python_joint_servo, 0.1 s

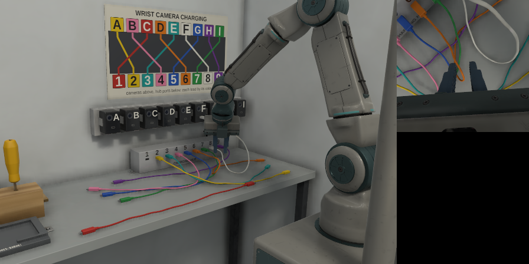R joints 6 15 18 120 -39 35 78, 532 11 93, 32 -24 -92, -61 -79 0, 22. Torso joints 458. Camera -347 766 401, 78 -59 -21, -60 -80 2
arm.servo_j([0.113, 0.261, 0.311, 2.099, -0.688, 0.618, 1.370])
arm.gripper.move(0.022)
torso.move(0.458)

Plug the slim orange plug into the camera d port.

arm.servo_j([0.154, 0.222, 0.250, 2.142, -0.666, 0.635, 1.432])
